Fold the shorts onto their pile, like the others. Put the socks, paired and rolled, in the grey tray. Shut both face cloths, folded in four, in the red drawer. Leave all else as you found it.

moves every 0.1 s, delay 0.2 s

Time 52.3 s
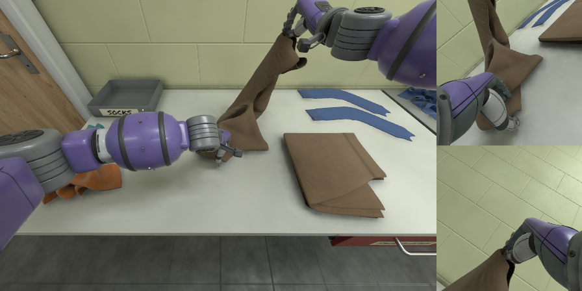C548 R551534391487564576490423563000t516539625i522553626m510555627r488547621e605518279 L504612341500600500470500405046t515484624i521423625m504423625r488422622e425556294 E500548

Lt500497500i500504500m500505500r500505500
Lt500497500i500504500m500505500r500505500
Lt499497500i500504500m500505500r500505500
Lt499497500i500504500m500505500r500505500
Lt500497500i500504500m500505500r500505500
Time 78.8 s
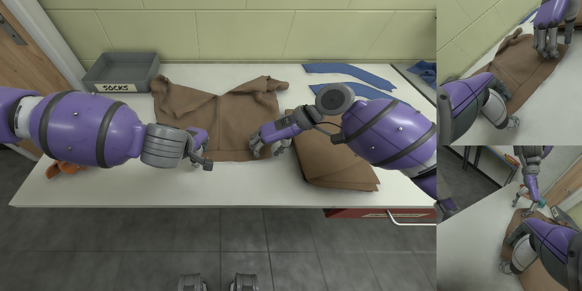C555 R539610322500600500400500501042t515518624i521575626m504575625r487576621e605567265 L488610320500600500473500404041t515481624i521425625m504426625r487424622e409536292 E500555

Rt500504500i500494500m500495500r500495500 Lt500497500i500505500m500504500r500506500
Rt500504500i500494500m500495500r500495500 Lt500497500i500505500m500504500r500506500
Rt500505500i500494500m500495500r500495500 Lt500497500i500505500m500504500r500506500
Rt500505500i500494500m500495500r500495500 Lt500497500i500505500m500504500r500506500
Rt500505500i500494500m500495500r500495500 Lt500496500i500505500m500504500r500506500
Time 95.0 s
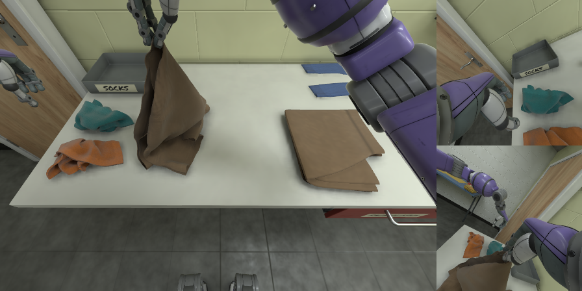C555 R474534333468594507407467517000t515537625i522552626m503552626r487547622e565539303 L387568340500600500540500408048t515485624i521422626m504422625r488422622e376524244 E500555

R528520492499496495500 L501501502500493500500
R527520493499497495500 L501501502500493500500
R528520492499497495500 L501501501500493500500
R528520492499497495500 L501501502500493500500
R527522494499497495500 L501501502500493500500
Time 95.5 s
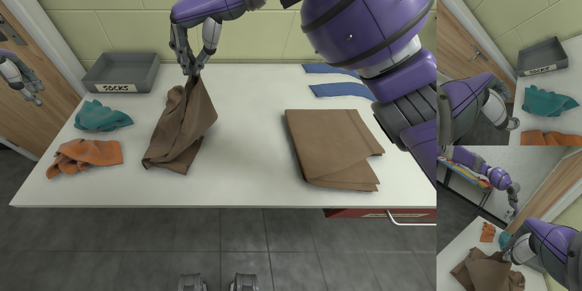C555 R490545328476597503404476512000t515537625i522552626m503552626r487547622e578545298 L387568341500600500552500414048t515485624i521422626m504422625r488422622e377524247 E500555

R527525495499497494500 L501501502500493500500
R527525496500497494500e510503493 L501501502500493501500e502495506
R527525495500497494500e519505487 L501501502500493501500
R528526495500498494500 L501500501500493500500
R527525495500498494500 L501501501500493500500
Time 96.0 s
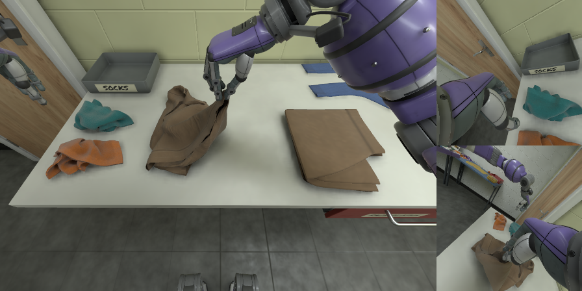C555 R505558325486599501401486506000t515537625i522552626m503552626r487547622e588550291 L388569342500600500563500422048t515485624i521422626m504422625r488422622e378522250 E500555

R526524495499498494500 L501501502500493500500
R527525496499498494500 L501501502500493500500
R527525496500498494500 L501501502500493500500
R525524495500497495500 L501501502500493500500
R516515497500498497500 L500500501500495500500
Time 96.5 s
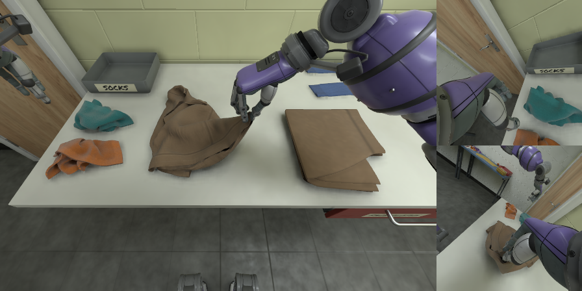C555 R520571322496600500400496503000t515537625i522551626m504552626r487547622e597553283 L388569342500600500572500431048t515485624i521422626m504422625r488422622e379521253 E500555

hold
hold
hold
hold
L515506492500496500500t500499500i500502500m500501500r500501500
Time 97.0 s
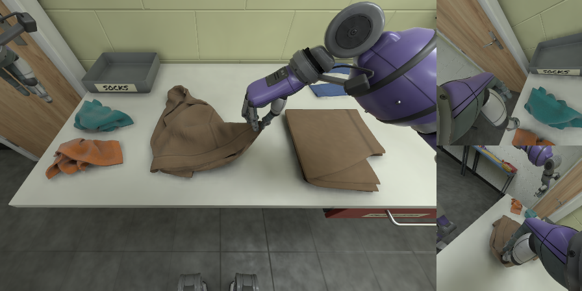C555 R525577321500600500400500501000t515537625i522551626m504552626r487547622e601554278 L388569343500600500576500435048t515485624i521422626m504422625r488422622e380521256 E500555

L529512485500493500500t500495500i500505500m500505500r500505500
L536514482500491500500t500495500i500505500
L536513482500490500500t500495500i500505500m500505500r500505500
L535513482499491500500t500496500m500503500r500503500e505498514
L535513481499491500500t501493499i500505499e507496517
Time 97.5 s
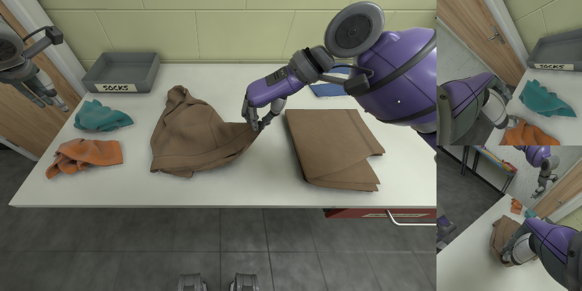C555 R525577321500600500400500501000t515537625i522551626m504552626r487547622e601554279 L400574337500600501582501443039t515481624i521427626m504427625r488426622e380522257 E500555

L534513482500491499500t500499500i500501500
L535514481500490499500t500495499i500504499m500502499
L535513482499491500500t500502500i500499500m500501500
L536513482499491500500
L535514482500491500500m500499501e517501526
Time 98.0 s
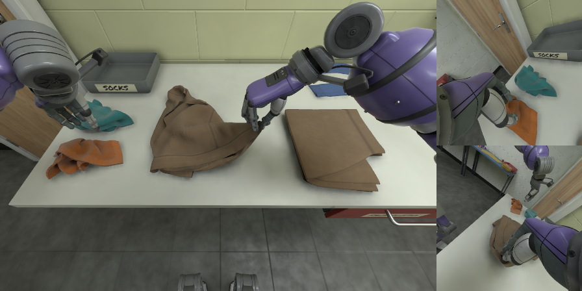C555 R525577321500600500400500501000t515537625i522551626m504552626r487547622e601554279 L418581327500600501591500459029t515475624i521432625m504430625r488428622e384522266 E500555

L534514482500490499500e519501526
L535513482500490499500e523499528
L534514482499491500500t500500501e526493529
L526515488499494500500e525492524
L519517493
